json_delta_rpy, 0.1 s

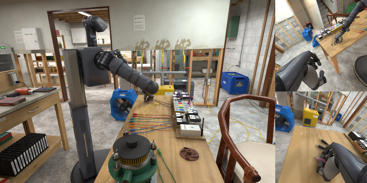R 507 -23 -5, -7 26 -96, 95 30 1, 0, tips 18 35 106, 19 56 108, 7 44 69, -10 40 61, -21 40 55. L 499 401 272, -21 -17 -96, -64 77 0, 8, tips 17 -31 106, 18 -63 108, 6 -43 74, -10 -41 66, -22 -39 59. Base. Camera -283 -1159 532, 50 82 -30, 85 -53 -3

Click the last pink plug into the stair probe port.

{"right": {"thumb": {"thumb_x": -0.2, "thumb_y": 2.3, "thumb_z": -1.3}, "index": {"index_x": 0.4, "index_y": -1.7, "index_z": -1.4}, "middle": {"middle_x": 0.0, "middle_y": 0.0, "middle_z": -1.0}, "ring": {"ring_x": 0.1, "ring_y": 0.5, "ring_z": -1.5}, "little": {"little_x": -0.3, "little_y": 0.0, "little_z": -1.4}}}
